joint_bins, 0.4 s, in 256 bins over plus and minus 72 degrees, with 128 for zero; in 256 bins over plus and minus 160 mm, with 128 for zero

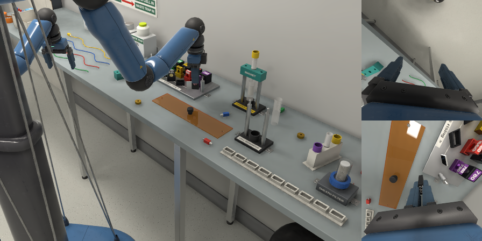R joints 32 20 93 -2 -111 62, 479 -470 108, 1 -4 -100, 100 -7 2, 11. L joints -13 11 108 0 -110 13, 504 117 122, 15 -4 -99, 0 100 -4, 94. Torso joints 757. Base. Camera -876 -576 824, 82 10 -56, 13 -99 0

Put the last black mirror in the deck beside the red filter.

112 143 104 129 135 132 0 128 128 128 128 128 128 255 128 128 128 128
